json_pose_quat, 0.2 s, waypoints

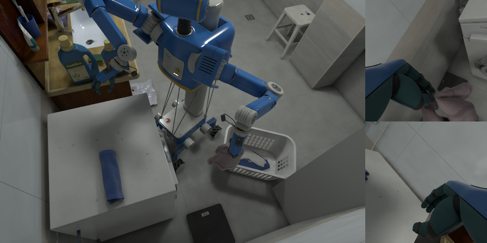R 505 -81 1029, 30 -6 -95, 93 -18 31, 35, tips 15 22 125, 21 71 125, 4 72 126. L 243 532 933, -16 -15 -98, -74 -64 22, 0, tips 13 -36 124, 22 -51 126, 5 -51 124. Base. Camera 738 655 1909, -38 -34 -86, -72 70 4
{"right": {"position": [0.505, -0.081, 1.029], "rotation": [0.120, 0.763, 0.627, 0.101], "gripper": 0.035, "thumb": [0.015, 0.022, 0.125], "index": [0.021, 0.071, 0.125], "middle": [0.004, 0.072, 0.126]}, "left": {"position": [0.243, 0.532, 0.933], "rotation": [0.103, 0.904, -0.413, -0.043], "gripper": 0.000, "thumb": [0.013, -0.036, 0.124], "index": [0.022, -0.051, 0.126], "middle": [0.005, -0.051, 0.124]}, "base": [0.000, 0.000, 0.000]}

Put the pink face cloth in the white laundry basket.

{"right": {"thumb": [0.015, 0.021, 0.125], "middle": [0.004, 0.072, 0.125]}, "left": {"position": [0.209, 0.550, 0.892], "rotation": [0.117, 0.921, -0.370, -0.047], "thumb": [0.019, -0.069, 0.109], "index": [0.019, -0.030, 0.115], "middle": [0.005, -0.042, 0.120]}}
